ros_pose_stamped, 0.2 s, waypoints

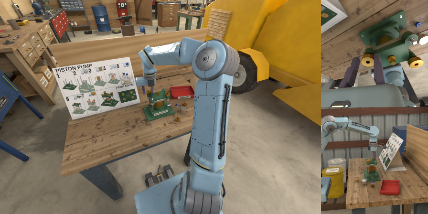R 568 -16 153, 1 -1 -100, -22 -98 1, 35. Base. Camera 16 153 573, 67 -28 -69, -38 -92 0
pose: {position: {x: 0.5679, y: -0.0162, z: 0.1531}, orientation: {x: 0.994, y: -0.111, z: 0.003, w: 0.005}}
gripper: {position: 0.0352}
base: {forward: 0.0000, left: 0.0000, turn_left: 0.000}

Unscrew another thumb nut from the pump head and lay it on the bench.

pose: {position: {x: 0.5677, y: -0.0160, z: 0.1530}, orientation: {x: 0.994, y: -0.110, z: 0.003, w: 0.003}}
gripper: {position: 0.0385}
base: {forward: 0.0002, left: 0.0000, turn_left: 0.000}
